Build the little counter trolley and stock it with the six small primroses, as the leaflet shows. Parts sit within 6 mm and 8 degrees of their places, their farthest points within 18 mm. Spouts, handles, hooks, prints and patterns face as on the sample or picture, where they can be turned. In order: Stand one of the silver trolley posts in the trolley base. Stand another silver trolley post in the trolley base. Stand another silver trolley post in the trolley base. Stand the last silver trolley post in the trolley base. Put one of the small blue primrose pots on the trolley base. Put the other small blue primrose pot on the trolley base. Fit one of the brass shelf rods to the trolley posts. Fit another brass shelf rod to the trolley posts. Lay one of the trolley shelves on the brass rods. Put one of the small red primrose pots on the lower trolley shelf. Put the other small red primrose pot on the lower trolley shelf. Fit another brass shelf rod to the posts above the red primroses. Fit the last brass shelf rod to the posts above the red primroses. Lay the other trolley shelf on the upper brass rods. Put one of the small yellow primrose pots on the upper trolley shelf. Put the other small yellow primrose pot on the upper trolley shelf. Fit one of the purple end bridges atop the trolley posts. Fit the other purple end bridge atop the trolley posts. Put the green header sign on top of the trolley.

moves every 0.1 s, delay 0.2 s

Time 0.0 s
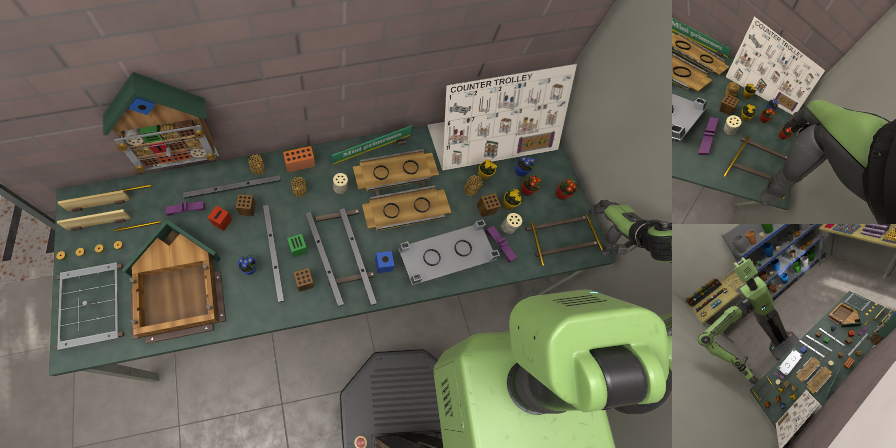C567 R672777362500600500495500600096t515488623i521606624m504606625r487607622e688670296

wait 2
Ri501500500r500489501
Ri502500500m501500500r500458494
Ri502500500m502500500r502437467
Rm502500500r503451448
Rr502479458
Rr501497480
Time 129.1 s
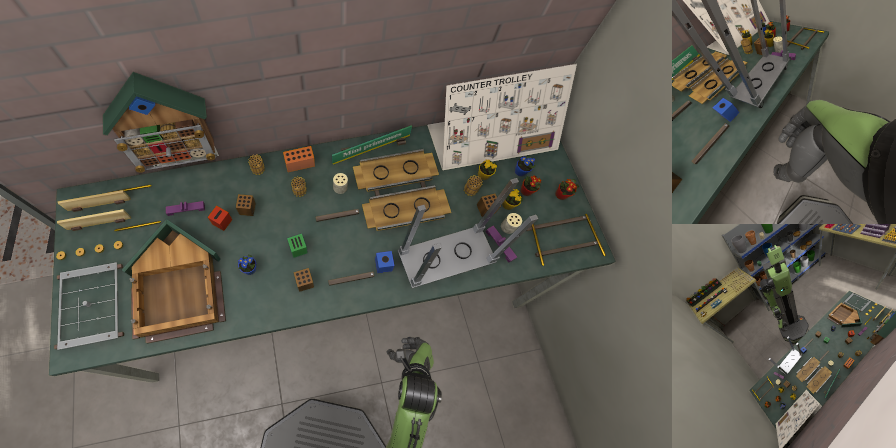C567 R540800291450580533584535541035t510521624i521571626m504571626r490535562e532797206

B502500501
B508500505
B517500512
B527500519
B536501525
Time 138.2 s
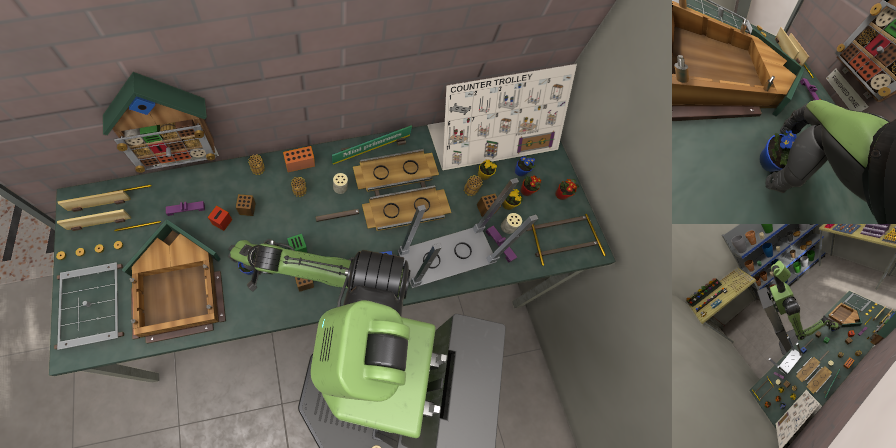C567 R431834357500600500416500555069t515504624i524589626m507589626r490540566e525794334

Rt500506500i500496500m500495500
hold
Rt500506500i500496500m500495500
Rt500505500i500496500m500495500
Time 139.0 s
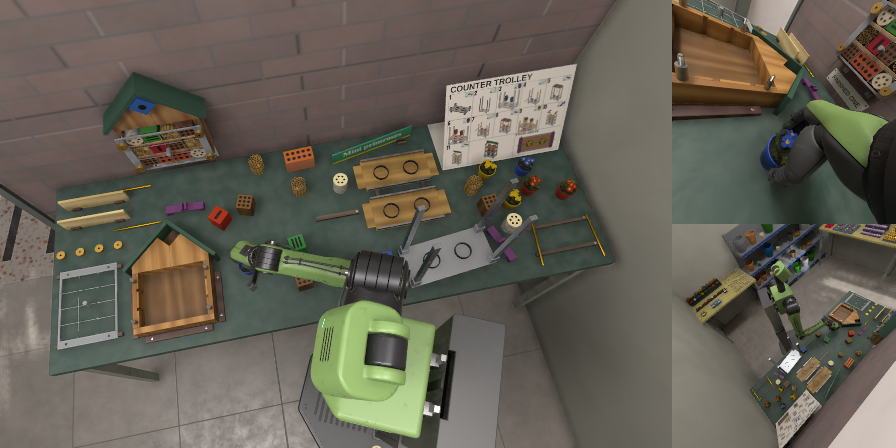C567 R431834357500600500416500555051t516514624i524581626m507579626r490540566e525794334

Rt500499500i500495500m500499500
Ri500495500m500500499
Rt500502500i500499500m500498499
Rt500508499i500499499m500495499r500500499
Rt501513499i499497499m500494499r500500497
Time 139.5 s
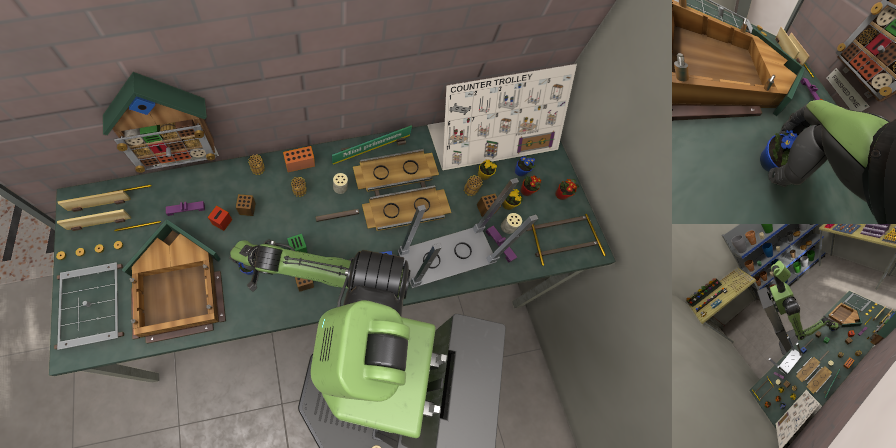C567 R431834357500600500416500555047t515513624i524575626m506576625r490540566e525794334

Ri499496499
Ri499495500m500494499r500500497
Rt500510499r500500497
hold
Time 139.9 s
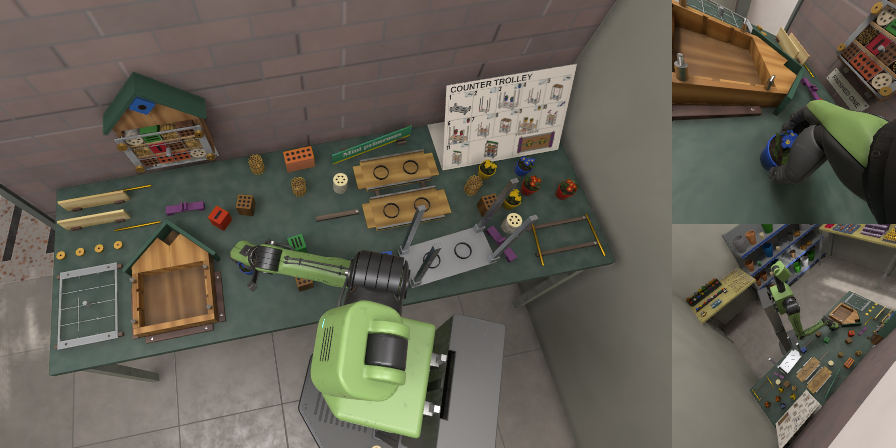C567 R431834357500600500416500555045t515516624i524576625m507575625r490540563e525794334

Ri500495499r500500497
hold
Rr500498499
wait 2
Rr500499500
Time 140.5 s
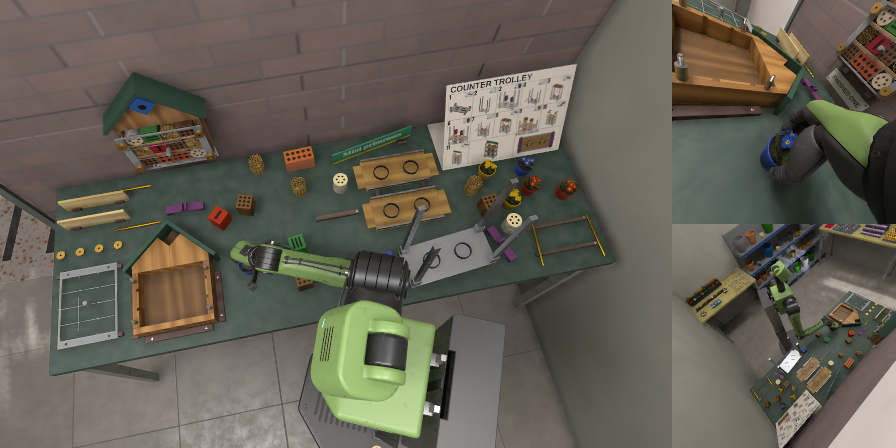C567 R431834357500600500416500555045t515515624i524575625m507575626r490538559e525794334

hold
Rr500499500
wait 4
R500496500
R500491500
R500484500500501499500
R500480499500501499500
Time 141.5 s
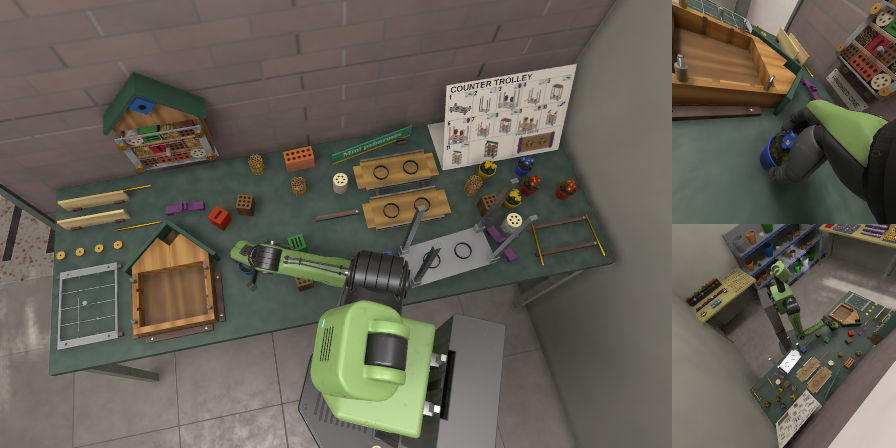C567 R431833357500600500417500555045t515515624i524575625m507575626r490537559e525794334

R499474499501501500500
R500470500501501500500
R500470500501501500500
R500473500501501500500
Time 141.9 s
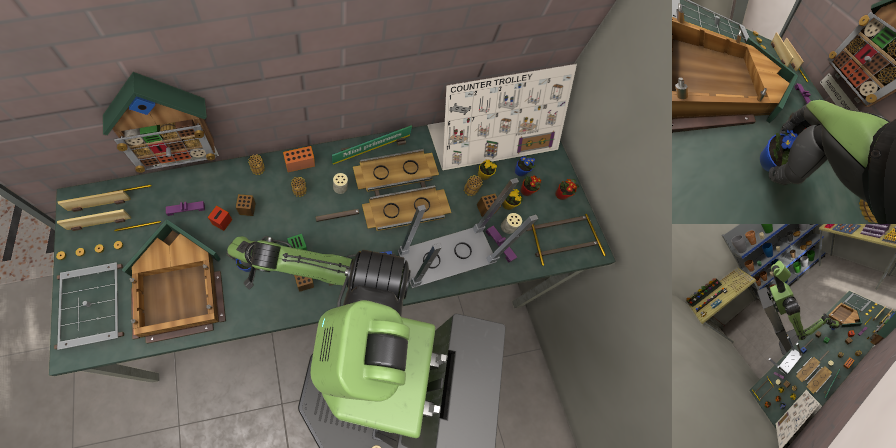C567 R431822357500600501418500557045t515515624i524575625m507575626r490537559e522793337

R500481500
R500488499
R500494499500500500500
hold
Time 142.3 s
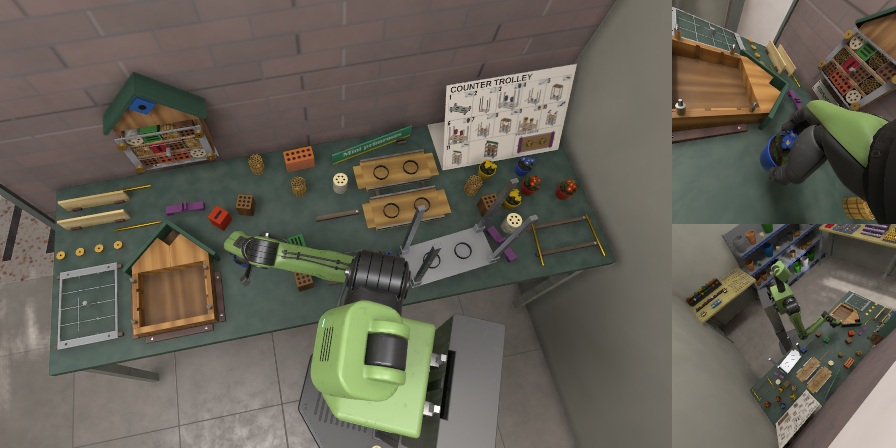C567 R431813357500600503418499558045t515515624i524575625m507575626r490537559e520793338

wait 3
R501500496499500499500
R503501491498500499500
R507501483496500499500
R512501476494500498500
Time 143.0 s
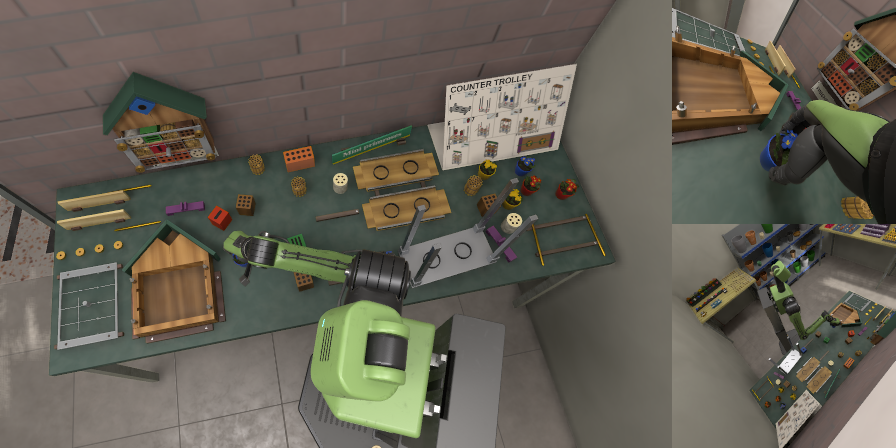C567 R432813356501600502418500558045t515515624i524575625m507575626r490537559e519793337

R517499467492501498500
R521497463491501498500
R522495463491501498500
R523493467491501499500
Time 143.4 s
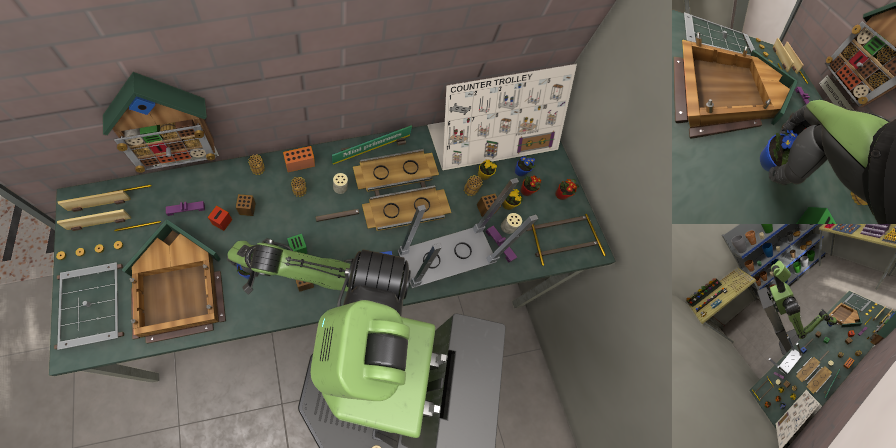C567 R437813344503600492419507558045t515515624i524575625m507575626r490537559e523795328

R521492474493502499500
R517492481495501500500
R512494488497501500500
R507496493498501500500
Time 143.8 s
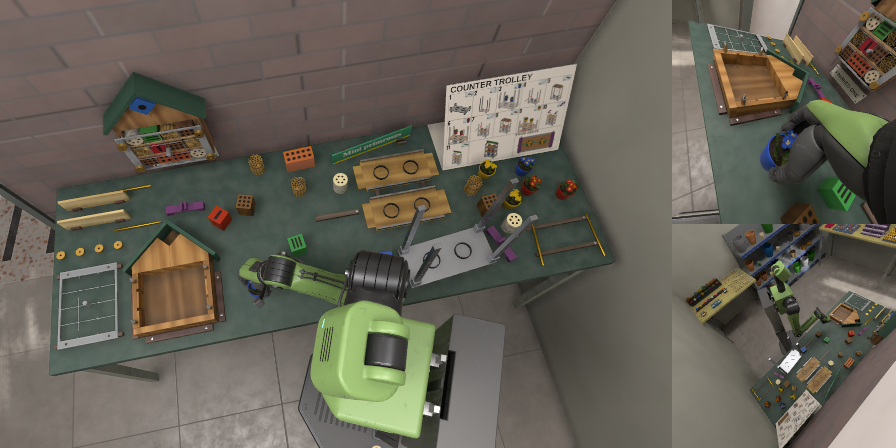C567 R446810332504598482420514558045t515515624i524575625m507575626r490537559e527796321

R503498496
hold
hold
hold
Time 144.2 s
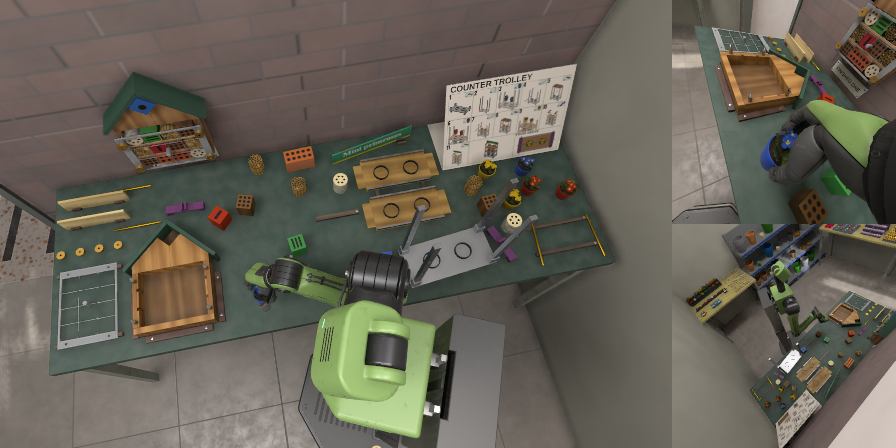C567 R449808329503598478421516559045t515515624i524575625m507575626r490537559e529796318

B498500499
B491500497
B481500494
B471500490
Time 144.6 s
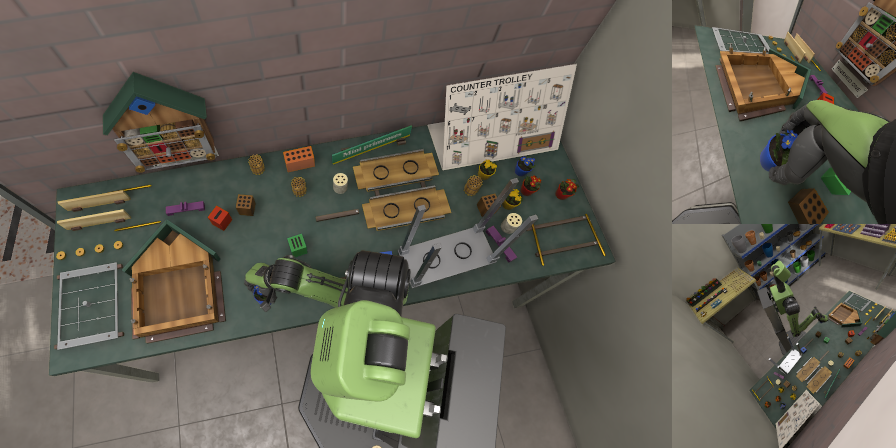C567 R449808329503597478421516559045t515515624i524575625m507575626r490537559e529796318

B462501486
B454501483
B447501482
B441501481
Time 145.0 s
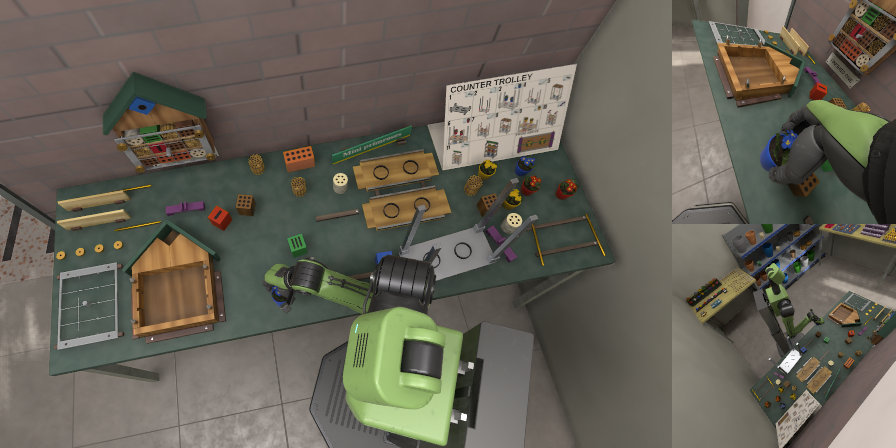C567 R468808328503597478423516562045t515515624i524575625m507575626r490537559e547796314

R501499500 B436501479
B433501478
B430502476
B430502475
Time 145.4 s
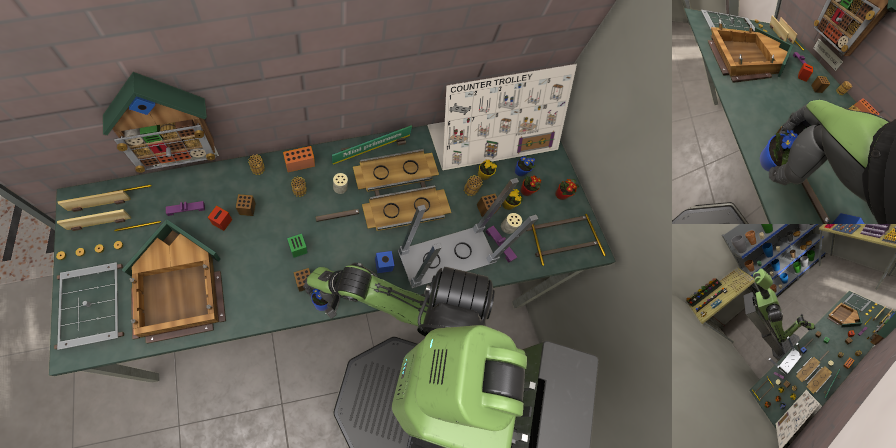C567 R498808324501598478427516566045t515515624i524575625m507575626r490537559e576796306

B432502478
B434501480
B438501481
B443501481
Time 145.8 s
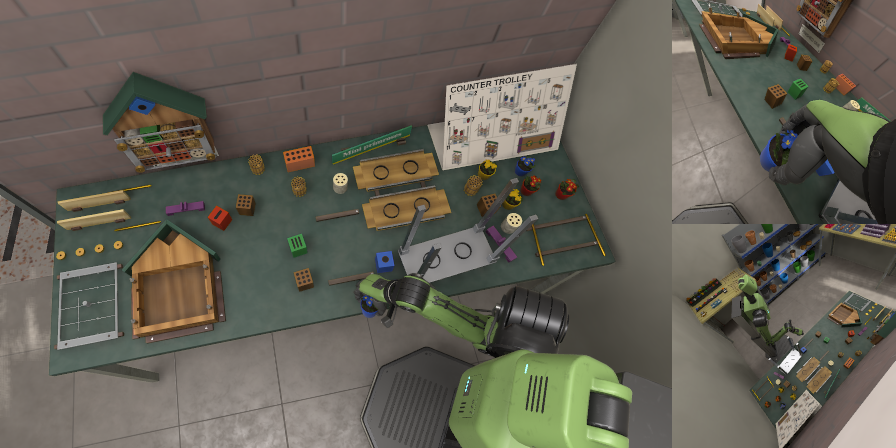C567 R531808319499598478432516571045t515515624i524575625m507575626r490537559e608796295

B450501482
B457501486
B466501489
B475500492
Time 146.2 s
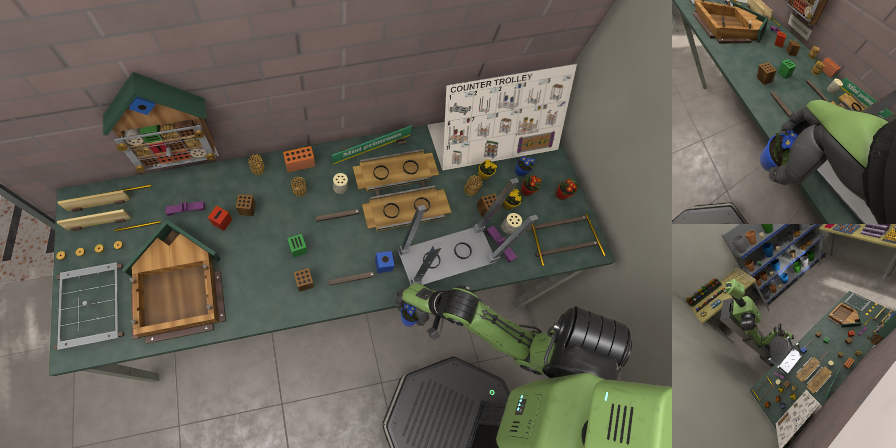C567 R555808313498598478436515575045t515515624i524575625m507575626r490537559e630796285

B484500496
B494500497
B499500487
B501500469
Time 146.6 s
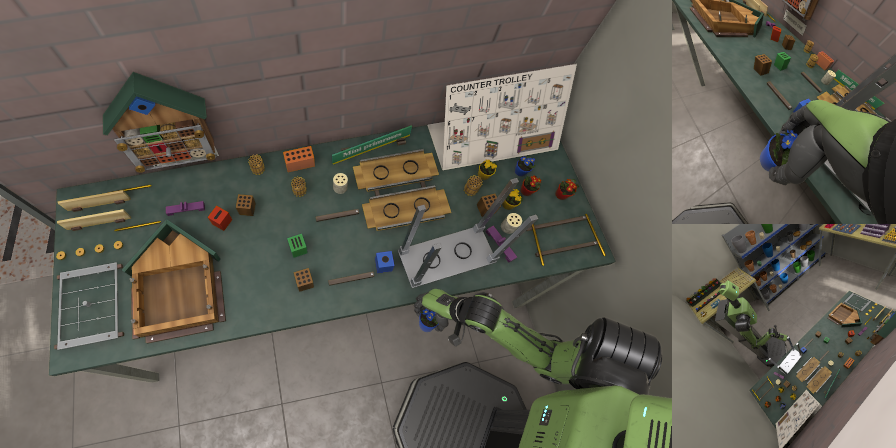C567 R563808311498598478437515576045t515515624i524575625m507575626r490537559e638796282

R500500500 B500500452
B500500443
B500500443
B500500453
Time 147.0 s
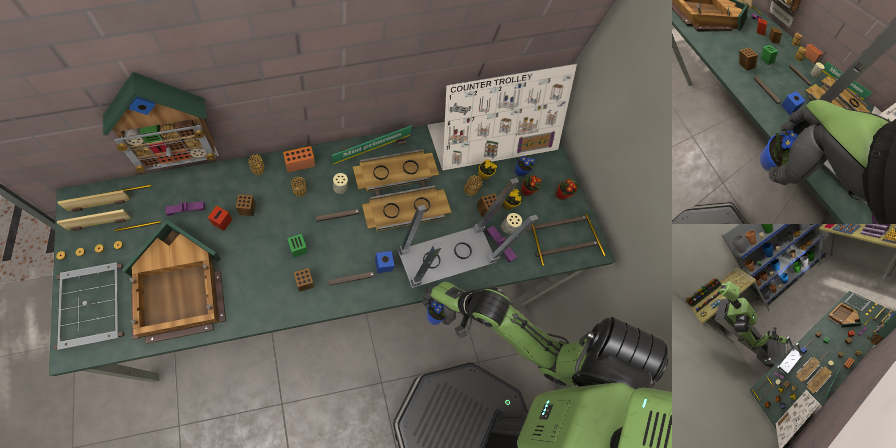C567 R573808318495598478447516583045t515515624i524575625m507575626r490537559e644796280

R499500500 B500500470
hold
hold
R499500500
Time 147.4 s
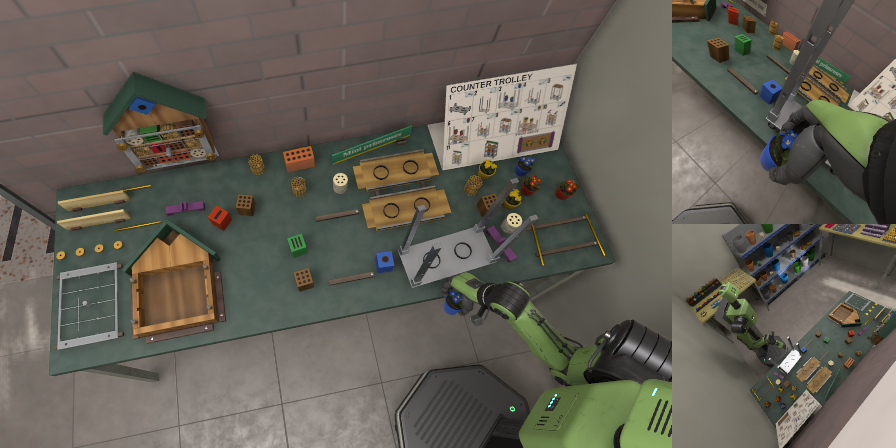C567 R582808323493598479455516588045t515515624i524575625m507575626r490537559e649796277

hold
hold
hold
R500500503501500499500
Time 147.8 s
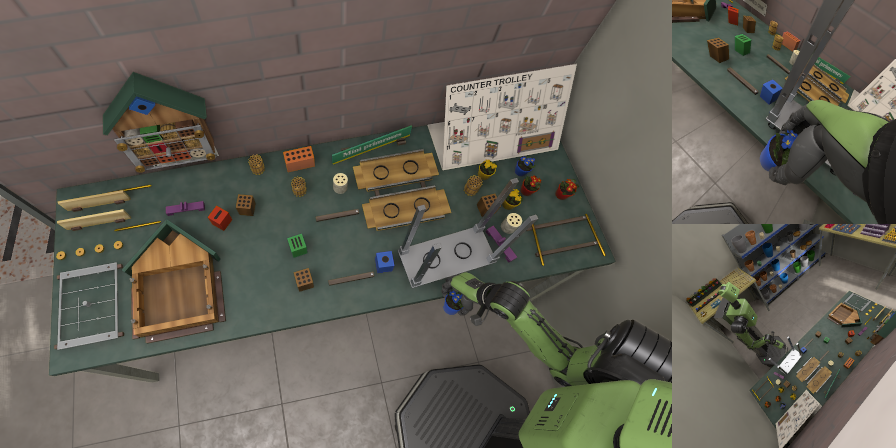C567 R581808322493598479455516588045t515515624i524575625m507575626r490537559e648796278

R500501508501499498500
R498504519503499496500
R495506531505499495500
R491508541506499495500
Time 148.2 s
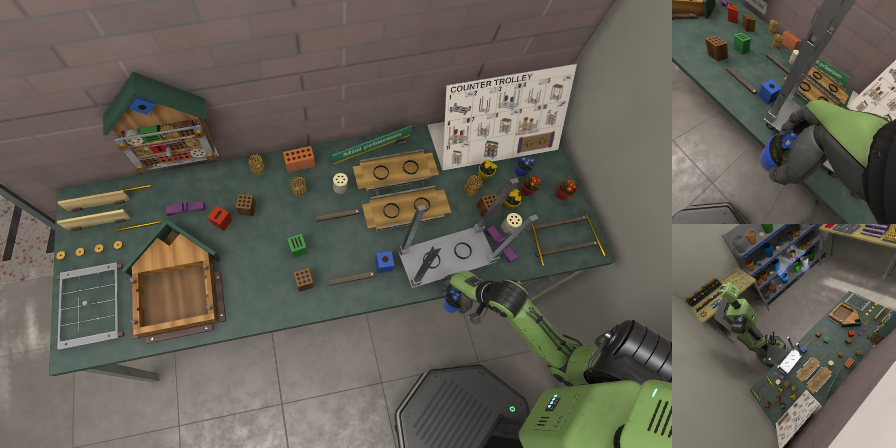C567 R581809326497598481454515588045t515515624i524575625m507575626r490537559e648796281

R489508546507499496500
R487507547508499498500
R487506545508500500500
R489505538507500501500
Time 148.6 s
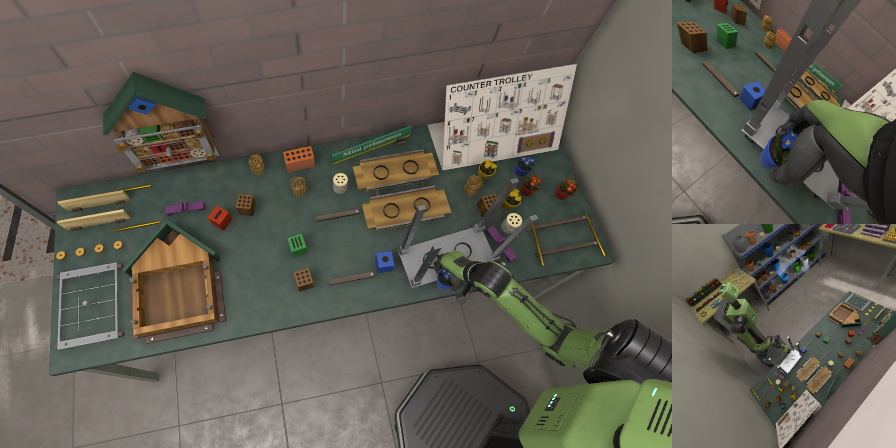C567 R577813345503600491454510588045t515515624i524575625m507575626r490537559e644795295

R492504530506500501500
R495502520504500501500
R497500513503500501500
hold
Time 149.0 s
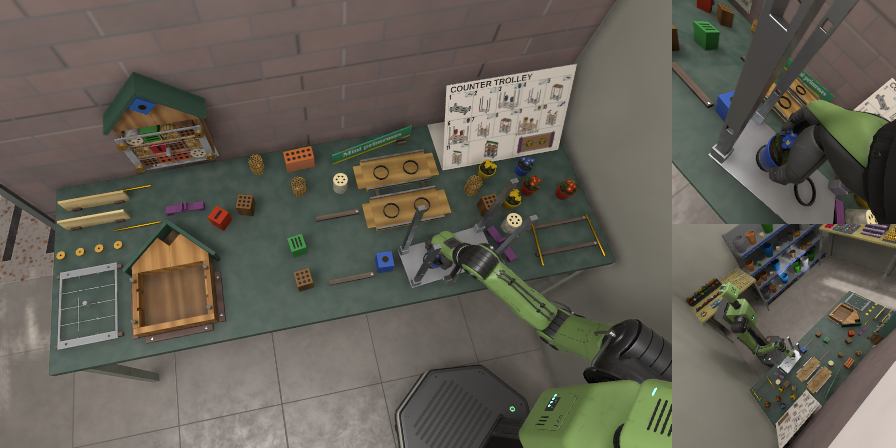C567 R573814359502600499454502589045t515515624i524575625m507575626r490537559e642793302

hold
R500500500
hold
hold
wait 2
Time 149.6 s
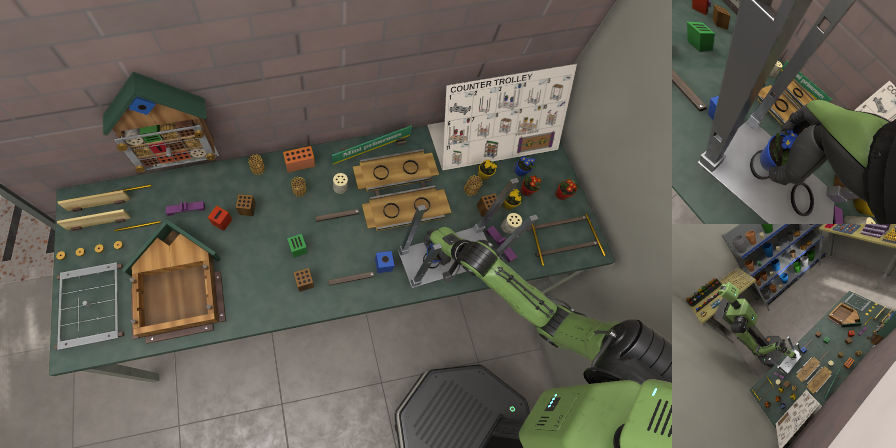C567 R573815361502600500454501589045t515515624i524575625m507575626r490537559e642793303

R500504500500499500500
R500510500
R501514501500499500500
R501515501501499501500
R501513501
R500510500500499500500
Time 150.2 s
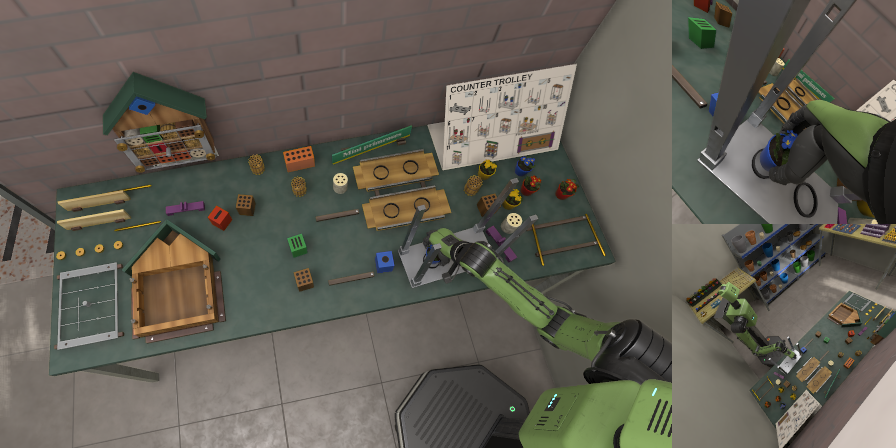C567 R573819361502600500453501588045t515515624i524575625m507575626r490537559e644793301

R500507500
R500506500500499500500
hold
hold
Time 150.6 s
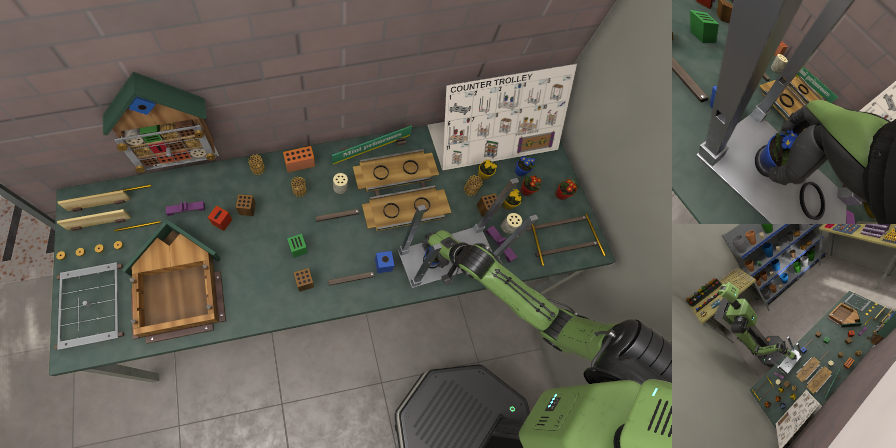C567 R573823361501600500452500587045t515515624i524575625m507575626r490537559e645793300

Rt498492500i500505500m500503500r500499501
Rt497490500m501505501
R500501499t498490499i499505500
Rt498492499i499505500m500504500
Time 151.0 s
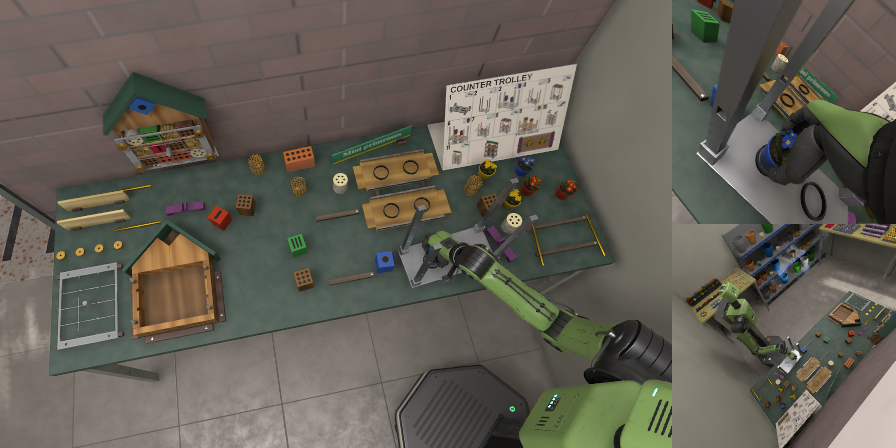C567 R573823361501600501451500587046t515514624i524576625m507575626r490537559e645793300

R500500500t499498500i499505500m498503500
Ri498505500m498503500
Rt500502501i498505500m498503500
Rt500502500m499503500
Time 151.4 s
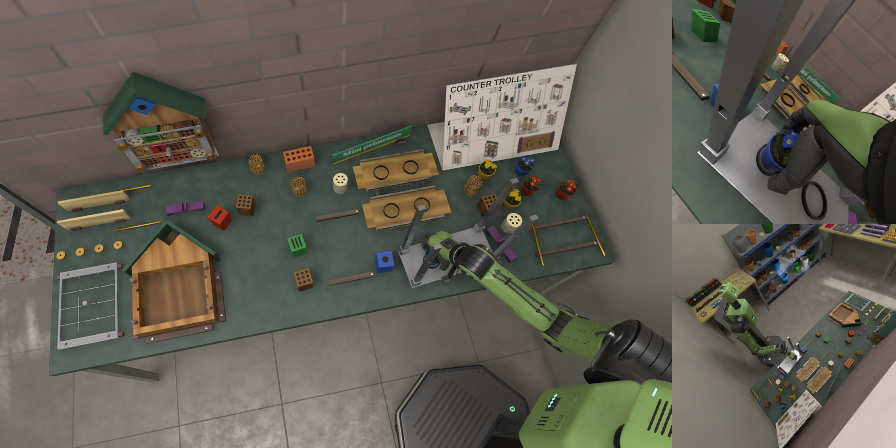C567 R573824361501600501451500587064t512504624i523584625m506581626r490536560e645793300

Ri500503500m499503500
Ri500502500m499503499
Rm499503499
Rm500503499
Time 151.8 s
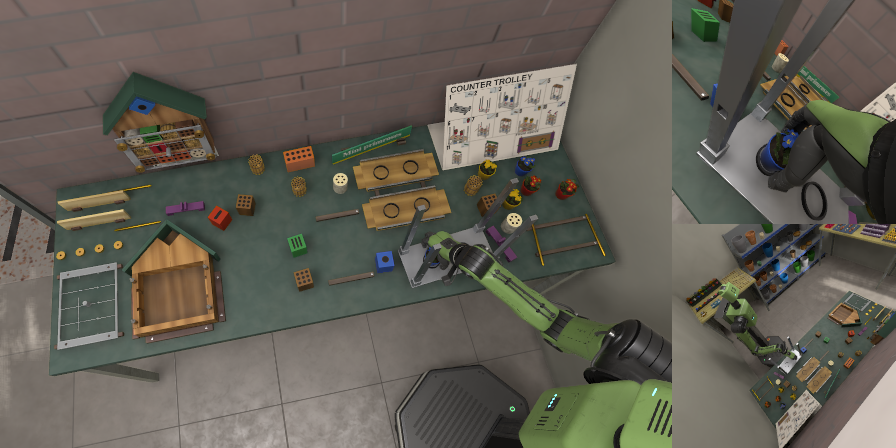C567 R573824361501600501451500587066t512506624i521588625m505585626r490536560e645793300

R500499500m500503500
R499493500
R499486501500501500500
R499480501500502500500
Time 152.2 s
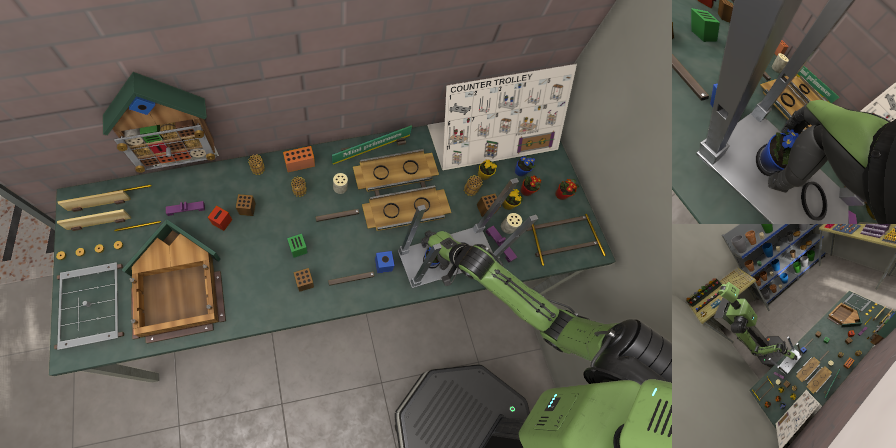C567 R573824361501600501451500587068t512506624i521589625m504588625r490536560e645793300

R500475501500503500500
R503467502501503499500
R507461504502503498500
R514458511506502496500
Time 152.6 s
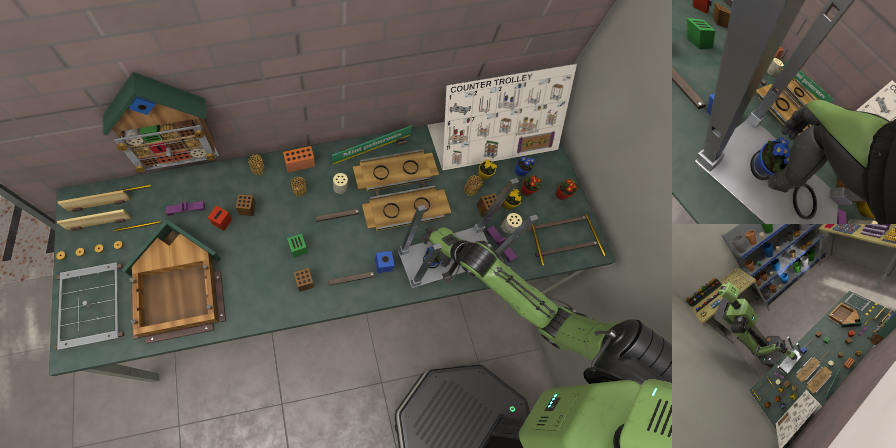C567 R573814362501600501454500589068t512506624i521589625m504589625r490536560e643792304

R521457517509500495500
R523456519512499494500
R521455519512499495500
R518452518513500496500
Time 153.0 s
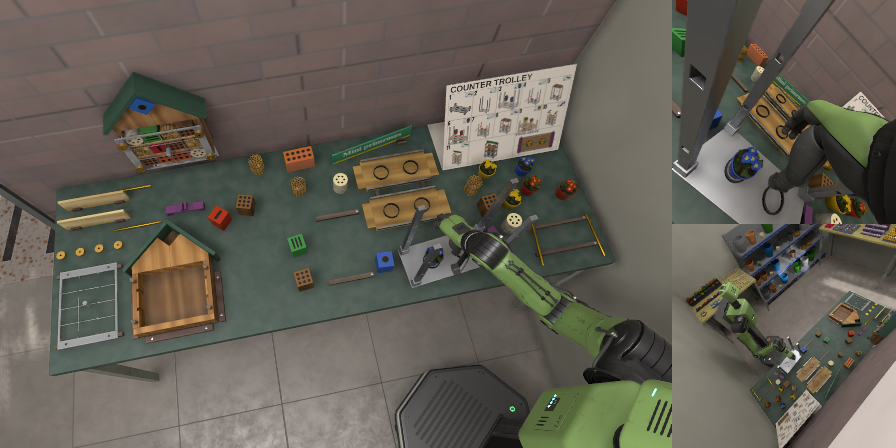C567 R579798366506599509456495590068t512506624i521589625m504589625r490536560e644789312

R515451517513500496500
R514450515513500497500
R513449513513500498500
R511448511513500499500
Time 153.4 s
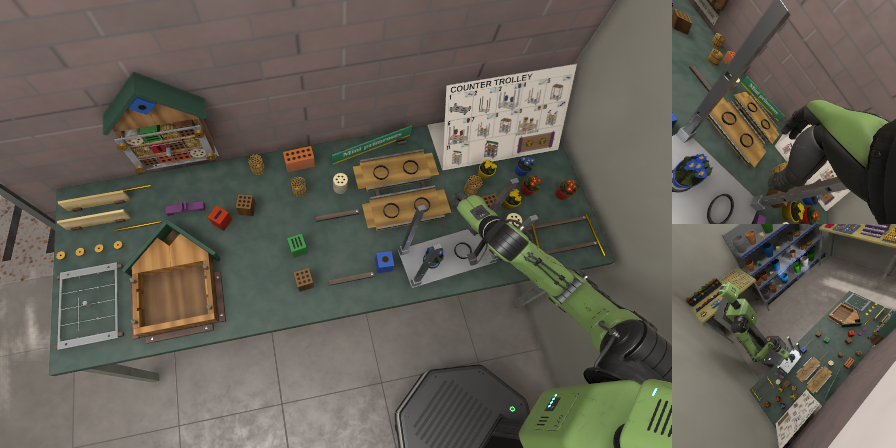C567 R587778374513595527454481587068t512506624i521589625m504589625r490536560e649781324

R510448510513500500500
R510449508513501501500
R509451505512501502500
R508458503510501502500
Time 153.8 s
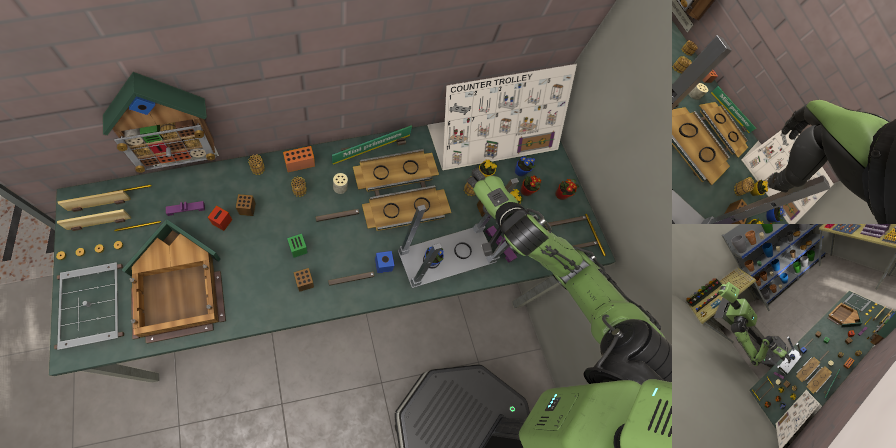C567 R593753380514587547454464581068t512506624i521589625m504589625r490536560e650769338

R507466502508501502500
R505477501506501502500
R503486501504500501500
R501493500
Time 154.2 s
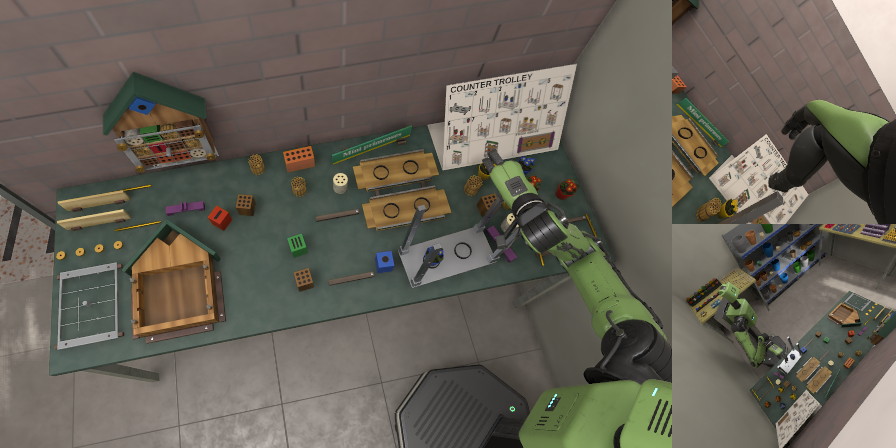C567 R596736382513580559456451576068t512506624i521589625m504589625r490536560e649762344

R500498500
hold
hold
B501500499
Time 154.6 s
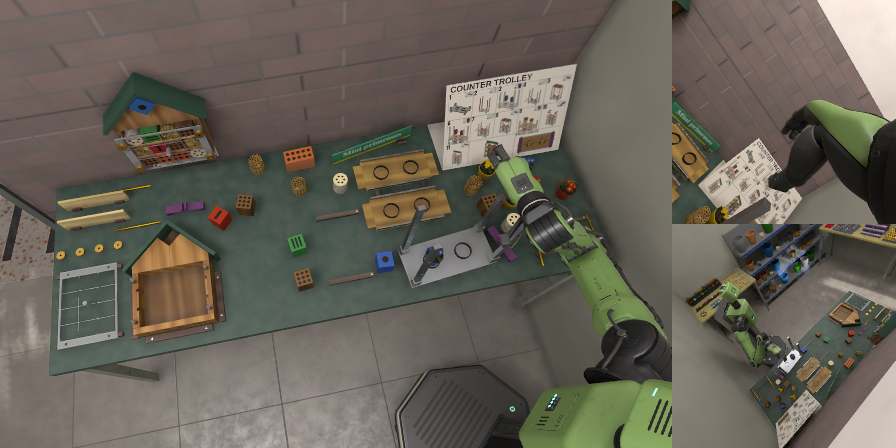C567 R596733382512579561457449574068t512506624i521589625m504589625r490536560e649762344

B505500492
B514500478
B525499461
R499501502 B534498446
